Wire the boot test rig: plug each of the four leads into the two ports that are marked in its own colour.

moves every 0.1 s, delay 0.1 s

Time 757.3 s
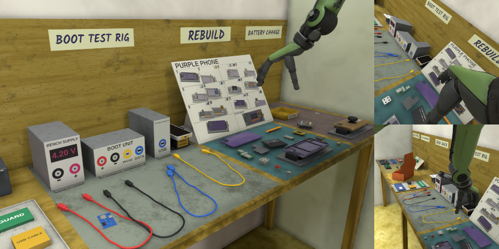C519 R574552497500600500413500548096t515488623i521606624m504606625r487607622e629439488

hold
Rm500498500
Ri498500500m500481499r500489501
Ri496500500m500456485r500458494
Ri495500500m502444462r502436467
Rm502458456r503448447
Ri498500500m502481468r502476456
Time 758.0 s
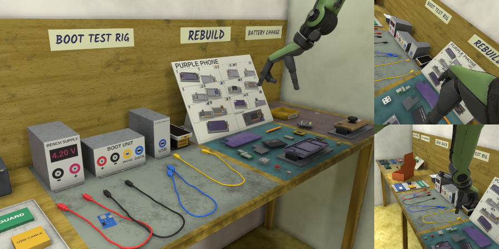C519 R574552497500600500413500548076t515488623i517605624m505553601r488551604e629439488

Rr501496478
Rm500498493r500499493
Rm500500495r500500495
B501500503
B503500512
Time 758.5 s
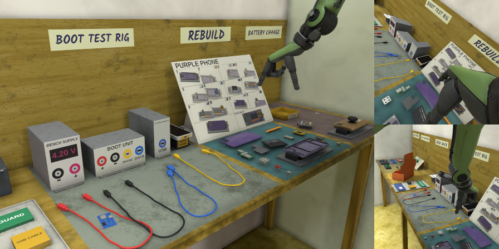C519 R574552497500600500413500548071t515488623i516605624m506543575r490540567e629439488

B505500525
R498500500 B508500538
R497500499 B510500550
B513501559
B514501567
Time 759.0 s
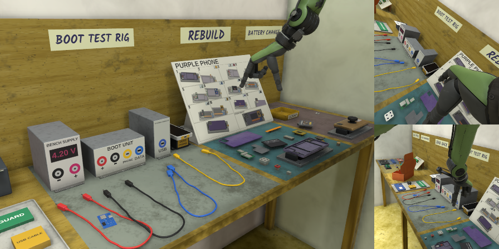C519 R552552487500600500406500535072t515488623i516605624m506544574r490540566e608439486

R499500499 B516501573
B516501577
B517501580
B517501581
R500500499 B517501579
